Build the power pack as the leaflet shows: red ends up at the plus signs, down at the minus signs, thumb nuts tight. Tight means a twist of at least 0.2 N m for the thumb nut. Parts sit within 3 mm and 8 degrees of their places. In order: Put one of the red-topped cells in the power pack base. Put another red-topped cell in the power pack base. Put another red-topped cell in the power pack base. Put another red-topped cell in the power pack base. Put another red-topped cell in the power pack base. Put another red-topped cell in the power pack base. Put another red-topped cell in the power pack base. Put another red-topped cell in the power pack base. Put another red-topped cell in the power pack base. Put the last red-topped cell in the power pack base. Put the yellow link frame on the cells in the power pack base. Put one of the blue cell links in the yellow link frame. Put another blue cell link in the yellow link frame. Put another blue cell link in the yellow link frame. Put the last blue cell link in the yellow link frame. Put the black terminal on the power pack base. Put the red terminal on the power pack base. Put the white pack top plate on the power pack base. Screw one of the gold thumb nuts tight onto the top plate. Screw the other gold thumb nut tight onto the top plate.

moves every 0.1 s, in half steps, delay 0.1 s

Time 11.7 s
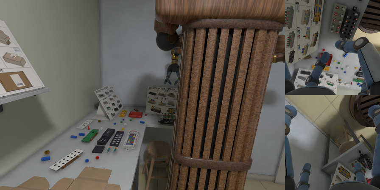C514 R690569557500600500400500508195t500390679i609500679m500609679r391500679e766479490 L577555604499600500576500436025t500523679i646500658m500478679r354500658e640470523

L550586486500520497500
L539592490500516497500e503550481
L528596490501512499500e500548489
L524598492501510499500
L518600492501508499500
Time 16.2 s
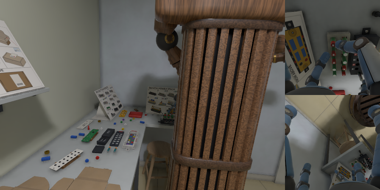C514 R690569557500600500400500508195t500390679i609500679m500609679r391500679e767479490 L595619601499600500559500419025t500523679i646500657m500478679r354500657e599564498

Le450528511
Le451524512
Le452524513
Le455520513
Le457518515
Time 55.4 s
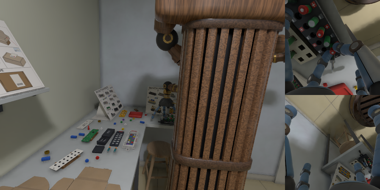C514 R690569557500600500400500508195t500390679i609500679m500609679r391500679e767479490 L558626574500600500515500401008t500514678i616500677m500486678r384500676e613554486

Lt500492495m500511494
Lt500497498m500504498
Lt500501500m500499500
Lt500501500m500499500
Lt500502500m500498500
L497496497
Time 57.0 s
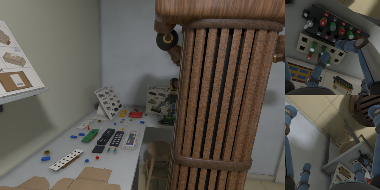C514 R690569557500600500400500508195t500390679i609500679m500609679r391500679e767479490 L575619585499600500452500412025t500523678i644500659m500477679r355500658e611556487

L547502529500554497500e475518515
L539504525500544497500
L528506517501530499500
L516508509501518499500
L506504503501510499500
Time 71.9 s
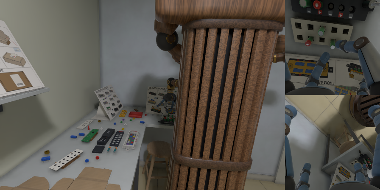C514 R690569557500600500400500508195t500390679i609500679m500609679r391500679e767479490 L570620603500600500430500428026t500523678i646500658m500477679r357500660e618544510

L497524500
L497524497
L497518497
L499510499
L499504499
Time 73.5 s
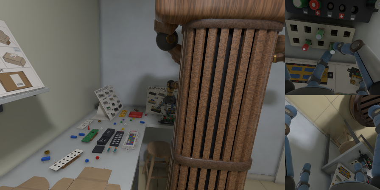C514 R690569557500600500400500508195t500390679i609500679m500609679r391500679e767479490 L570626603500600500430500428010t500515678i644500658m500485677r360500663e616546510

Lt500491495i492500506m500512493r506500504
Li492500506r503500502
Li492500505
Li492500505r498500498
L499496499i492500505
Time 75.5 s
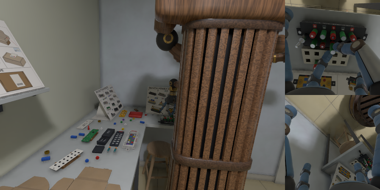C514 R690569557500600500400500508195t500390679i609500679m500609679r391500679e766479490 L572620579500600500428500431009t500515677i616500677m500487676r374500673e621545488

hold
hold
L499500499499500501500
L499500499499500504500
L500500497497500506500
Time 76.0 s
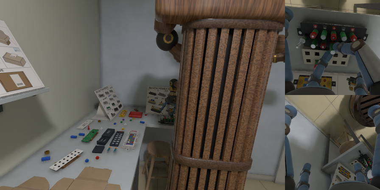C514 R690569556500600500400500508195t500390679i609500679m500609679r391500679e767479490 L572620579500600500428499431009t500515677i616500677m500487676r374500673e621545488

hold
L500502497499500501500
L499506499
L499508499
L499508499
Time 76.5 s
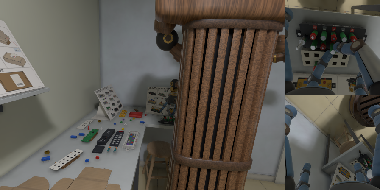C514 R690569556500600500400500508195t500390679i609500679m500609679r391500679e767479490 L572621579497600498428496431009t500515677i616500677m500487676r374500673e621545488

L499506499
L497506497
L497508497
L499508499
hold
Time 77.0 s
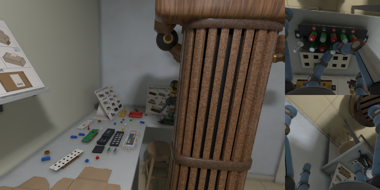C514 R690569557500600500400500508195t500390679i609500679m500609679r391500679e767479490 L572624579497600498428496431009t500515677i616500677m500487676r374500673e621546487

hold
hold
Lt500495497m500506497r498500499
Lt500499500m500501500r499500500
Lt500501500m500499500
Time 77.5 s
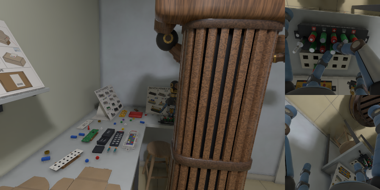C514 R690569557500600500400500508195t500390679i609500679m500609679r391500679e767479490 L572624579497600498428496431009t500515677i616500677m500486677r373500673e620546487

Lt500502500m500499500
Lm500499499
L497496497i502500499m500499499r498500499
L497484497t500501500
L500472503500498500500t500502500i513500493m500497501r491500494
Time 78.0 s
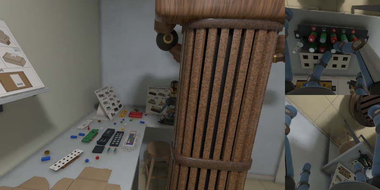C514 R690569557500600500400500508195t500390679i609500679m500609679r391500679e767479490 L572624579497600498428496431014t500517677i616500676m500484676r374500673e621546487

L511474515500494500500t500503501i520500488m500496502r487500490
L524482533501490499500t500504501i520500488m500495502r488500491e517476532
L538490556503484497500t500503501i516500489m500496502r491500493
L548494572503480497500i509500493r491500493
L548498569503482497500i506500495m500498501r492500493
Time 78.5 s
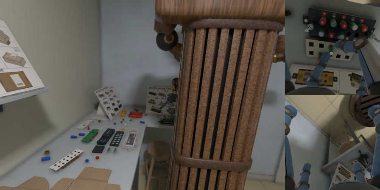C514 R690569556500600500400500508195t500390679i609500679m500609679r391500679e767479490 L579619589498600499435498424023t500522678i641500662m500479678r360500663e624542494

L539502558503484497500
L527506538503488497500
L515508522504494498500i501500499r497500497
L506506508
L500502500501500499500r497500497
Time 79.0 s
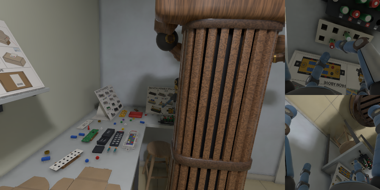C514 R690569557500600500400500508195t500390679i609500679m500609679r391500679e767479490 L587620601499600500444499417025t500522679i646500658m500478679r356500660e625537504

hold
Lr496500496
L499500499e503494503
L499512499e500498503
L497524497
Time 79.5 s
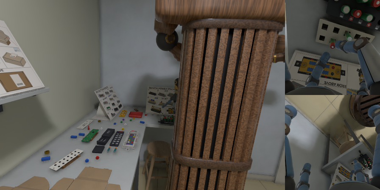C514 R690569557500600500400500508195t500390679i609500679m500609679r391500679e767479490 L587621601500600500444500417025t500522679i646500657m500478679r357500660e625537505

L497526497r497500497
L497518497
L497510500r497500497
L499504499
hold
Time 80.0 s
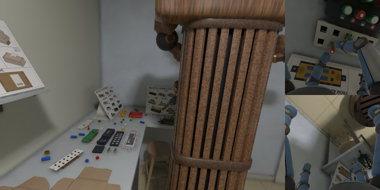C514 R690569557500600500400500508195t500390679i609500679m500609679r391500679e767479490 L587626601500600500444500417025t500522679i646500657m500478679r358500661e623539505

Lt500498500m500503500
Lt500492500m500505500
L499500499t500490500m500506500
Lt500495500m500506500
Lt500497500m500506500
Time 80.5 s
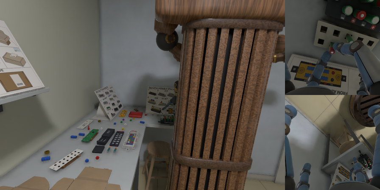C514 R690569557500600500400500508195t500390679i609500679m500609679r391500679e767479490 L587626601500600500444500417014t500515679i646500657m500482679r358500661e623539505

Lt500497498i499500501m500505497r497500497
Lt500492495i494500505m500511493r500500499
Lt500488492i492500506m501516489r504500503
Li492500506m501517489r506500505
Lt500489494i492500506r505500504
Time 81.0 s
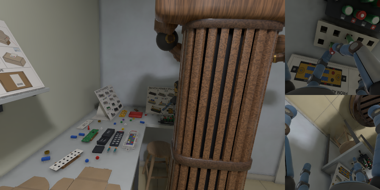C514 R690569557500600500400500508195t500390679i609500679m500609679r391500679e767479490 L587626601500600500444500417009t500513678i639500663m499484678r364500666e623539505

Li492500505r504500502
Li492500505r503500502
L499496499i492500505r503500502
L499480499i493500504r506500504
L497462497i493500504r504500503
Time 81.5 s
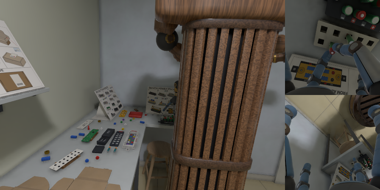C514 R690569557500600500400500508195t500390679i609500679m500609679r391500679e767479490 L587626601500600500444500417008t500513678i628500670m499485678r370500670e623539505

L497448497i493500504r502500501
L493442493e517476502
L476448478500506500500i494500503m501516491r499500499
L457462461500512500500i495500503r502500501
L440482445500516500500
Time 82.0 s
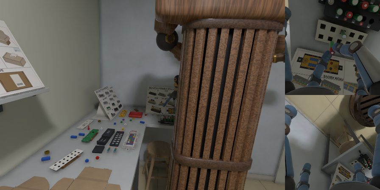C514 R690569557500600500400500508195t500390679i609500679m500609679r391500679e767479490 L585613599500600500442500418008t500513678i619500675m499485678r374500672e627535503

L432494438500518500500r504500502
L434506439500516500500e483528471
L441516446497514500500e483524477
L456528459497512500500r503500501e482526481
L471536473499508501500e484524485
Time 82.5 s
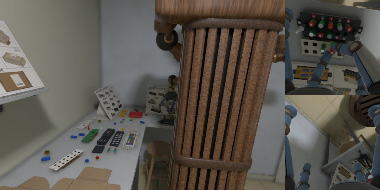C514 R690568556500600500400500508195t500390679i609500679m500609679r391500679e767479490 L568613583500600501430501429008t500513678i616500677m499484678r378500675e623542494

L484534485499504501500r503500501e490516491
L493524493r504500502
L496512496
L497504497
hold
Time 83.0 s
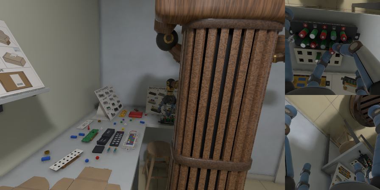C514 R690569557500600500400500508195t500390679i609500679m500609679r391500679e767479490 L565620580500600500428500431008t500513678i616500677m500484678r384500677e620546492

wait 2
L498500496501500501500
L498500496504500504500
L498504496
L498508496
L496510499
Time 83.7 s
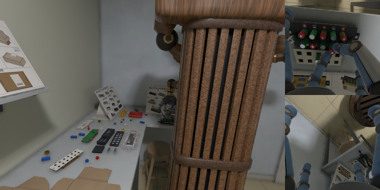C514 R690569556500600500400500508195t500390679i609500679m500609679r391500679e767479490 L565621580498600502428500431008t500513678i616500677m500484678r384500677e620547489

L497510500
L499510499
L499510499
hold
hold
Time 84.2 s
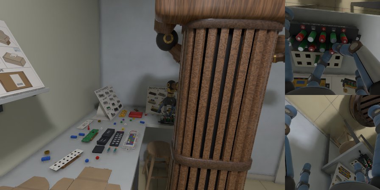C514 R690569557500600500400500508195t500390679i609500679m500609679r391500679e767479490 L565624580498600502428500431008t500513678i616500677m500484678r384500677e619548489

hold
Lt500494497m500509496
Lt500501500m500501500
Lm500499500
Lt500501499m500499499
Lt500501499m500498499
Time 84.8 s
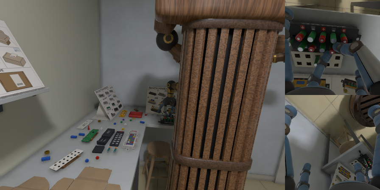C514 R690569557500600500400500508195t500390679i609500679m500609679r391500679e767479490 L565624580498600502428500431012t500515679i616500677m499483679r384500677e619548489

L497496497t500502500
L497484497
L499474499500498500500t500502500i513500493r488500493
L503478503500490500500t500502500i519500490r483500491
L506484505501480499500t500502501i523500486r480500488
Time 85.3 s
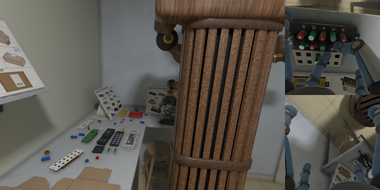C514 R690569557500600500400500508195t500390679i609500679m500609679r391500679e767479490 L565621580498600502428500430016t500517678i619500676m499481678r382500676e620547489

L510490512500466497500r484500489
L516492518500454497500t500504501m501496501r489500491
L519496520500446500500t500504500i505500496r492500493e533448538
L521498522500442500500i505500496
L521498522500440497500i505500496m500499500r497500497
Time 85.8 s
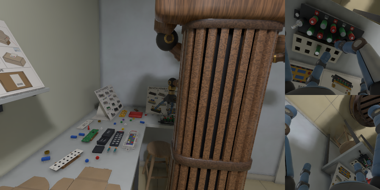C514 R690569557500600500400500508195t500390679i609500679m500609679r391500679e767479490 L569619583499600501452501412021t500521679i640500663m500479679r358500661e626538496

L521498522500440497500i503500497
L519498520501442499500
L519500520500444500500i502500498
L516502518500450500500
L515504514501460499500e510468525
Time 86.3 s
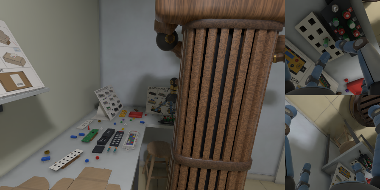C514 R690569557500600500400500508195t500390679i609500679m500609679r391500679e767479490 L575619590500600500512500401025t500523679i645500658m500478679r354500657e632525506

L507506510501472499500
L506506505500484500500
L501504501500492500500
hold
hold
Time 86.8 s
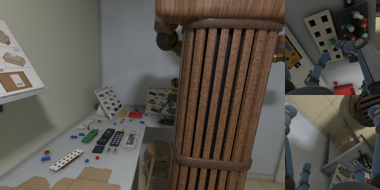C514 R690569557500600500400500508195t500390679i609500679m500609679r391500679e767479490 L578620593500600500536500407025t500523679i646500658m500478679r354500657e633520510

L497512497
L497524497
L497526497
L499520499
L499512499
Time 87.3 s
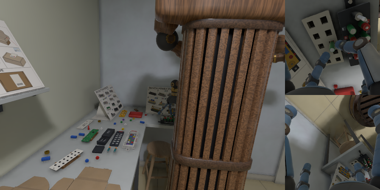C514 R690569557500600500400500508195t500390679i609500679m500609679r391500679e767479490 L578625593500600500536500407025t500523679i646500658m500478679r354500657e632523510

hold
hold
Lt500497500m500503500
Lt500491500m500505500
Lt500495500m500506500
Lt500494500m500506500
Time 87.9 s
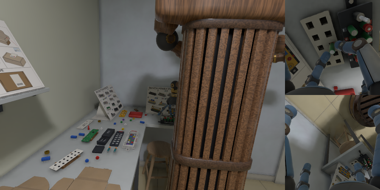C514 R690569556500600500400500508195t500390679i609500679m500609679r391500679e767479490 L578626593500600500536500407019t500519679i646500658m500480679r354500657e632523510

Lt500496500m500506500
Lt500496498i499500501m500506497r501500501
Lt500492495i493500506m500512492r504500504
Lt500490493m500516489r507500506
Lt500489493i492500506r508500506
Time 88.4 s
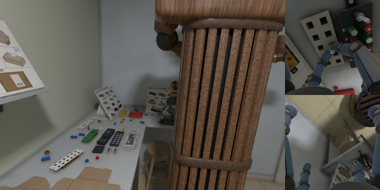C514 R690569557500600500400500508195t500390679i609500679m500609679r391500679e767479490 L578626593500600500536500407010t500514679i644500659m500485679r355500659e632523510

Li492500506m499516490r508500506
Li492500506r508500506
Li492500505r508500505
L499496499i492500505r508500505
L497478497i492500505r508500505
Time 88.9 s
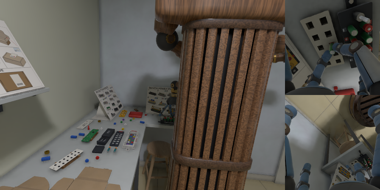C514 R690569557500600500400500508195t500390679i609500679m500609679r391500679e767479490 L578626593500600500536500407008t500513678i631500669m500485678r368500668e632523510

L497456497i492500505r508500505
L496434496i492500504r509500505
L487426491500496500500i495500502r508500504e516462504
L464446478500490500500e510470509
L442474466500482500500i496500501r504500502
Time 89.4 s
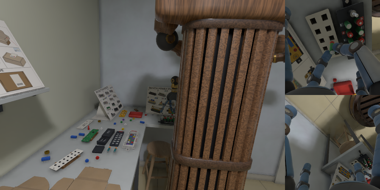C514 R690569556500600500400500508195t500390679i609500679m500609679r391500679e767479490 L577613592500600501537501407008t500513678i619500676m500485678r381500675e635517509

L430492458497478500500
L429502456497476500500
L445524466500482500500
L465542476500490500500
L482540487499494501500
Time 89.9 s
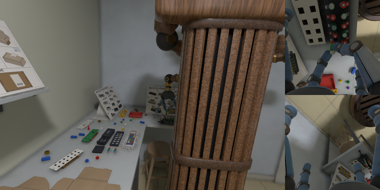C514 R690569557500600500400500508195t500390679i609500679m500609679r391500679e767479490 L561612582501600501553500415008t500513678i615500677m500485678r385500677e634518512

L493530493
L497516497
hold
L499500499
hold
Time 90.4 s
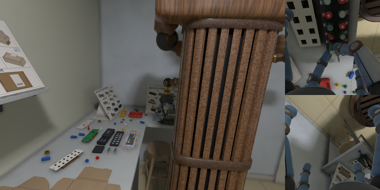C514 R690569557500600500400500508195t500390679i609500679m500609679r391500679e767479490 L559619581500600500555500417008t500513678i615500677m500485678r385500677e632522512

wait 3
L497500497497500497500
L497502497
L497506500497500500500
L497508500
L499508499
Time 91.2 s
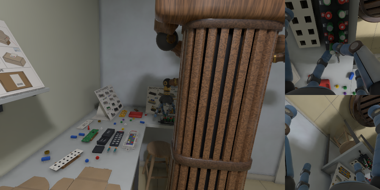C514 R690569557500600500400500508195t500390679i609500679m500609679r391500679e767479490 L559621581500600498555498417008t500513678i615500677m500485678r385500677e631522514

L500510497
L500510497
L499508499
L499508499
L497506497
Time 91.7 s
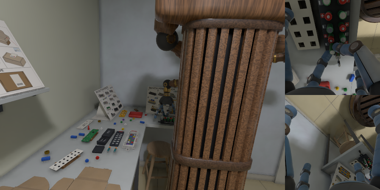C514 R690569556500600500400500508195t500390679i609500679m500609679r391500679e767479490 L559623581500600498555498417008t500513678i615500677m500485678r385500677e631523514

hold
L499500499
hold
hold
Lt500494497m500508496
Lt500499500m500501500
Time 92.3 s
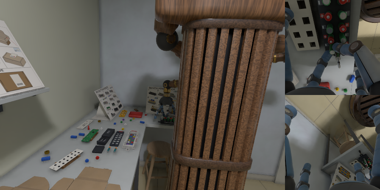C514 R690569557500600500400500508195t500390679i609500679m500609679r391500679e767479490 L559624581500600498555498417009t500513678i615500677m500485678r385500677e630524513

Lt500501500m500499500
Lt500502499m500499499
Lt500502499m500499499
L499496499t500502500i502500499r498500499
L499484499i504500498m500499500r496500498
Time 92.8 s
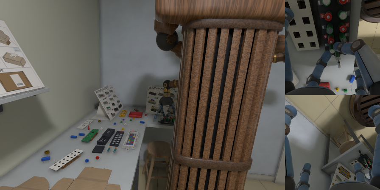C514 R690569557500600500400500508195t500390679i609500679m500609679r391500679e767479490 L559624581500600498555498417014t500516678i615500677m500483678r385500677e630524513

L496472499t500501500i514500493r484500491
L489468506t500501500i522500487r483500490
L478470515t500501501i520500488m500499501r484500490
L459466530501498499500t500501501i512500492r486500490e486492547
L445458542503498500500i509500493r489500492e479492562
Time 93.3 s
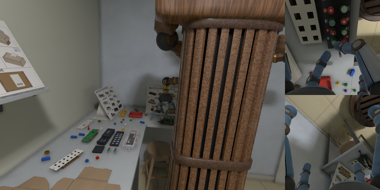C514 R690569556500600500400500508195t500390679i609500679m500609679r391500679e767479490 L556617583500600498555498417017t500518679i638500664m500482679r365500666e631522516

L443458545503500500500i506500495r491500493e477496560
L451464539i505500496
L462474527501500501500
L475482515
L489490506
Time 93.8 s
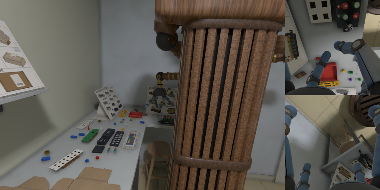C514 R690569557500600500400500508195t500390679i609500679m500609679r391500679e767479490 L543608593500600500556499417018t500519679i646500657m500481679r355500658e625521530

hold
hold
hold
hold
L496502499
hold
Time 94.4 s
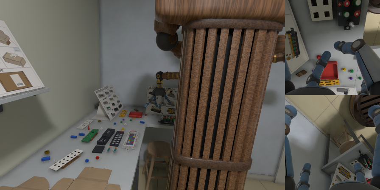C514 R690569557500600500400500508195t500390679i609500679m500609679r391500679e767479490 L543607594500600500556500417018t500519679i646500658m500481679r355500658e624521532

L499500499
hold
hold
hold
Lt500505502i498500502m500495502r501500501
Lt500527507i490500508m500473507r509500507
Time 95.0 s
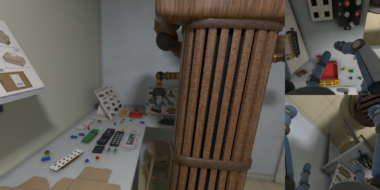C514 R690569557500600500400500508195t500390679i609500679m500609679r391500679e767479490 L543607594500600500556500417018t500519679i646500658m500481679r355500658e624521532

Lt500551508i477500515m500441507r522500515
Lt500573499i470500517m500424499r530500517
Lt500562492i475500512m500437492r526500513
Lt500536492
Lt500514496i494500503
